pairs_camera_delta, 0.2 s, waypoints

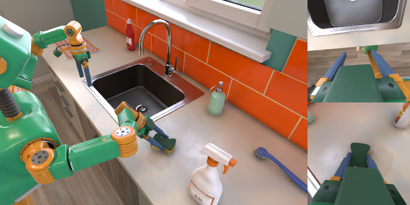R 43 169 909, 69 61 39, -27 72 -64, 47. L -309 -106 977, 0 76 65, 60 52 -61, 80. Camera 744, -1 -76 -65

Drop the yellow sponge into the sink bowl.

R: position x=-10 y=-29 z=+2 rotation rx=+0.0 ry=+0.0 rz=-0.4 grip=-1 | L: position x=+1 y=+0 z=+1 rotation rx=+0.3 ry=+0.1 rz=-0.1
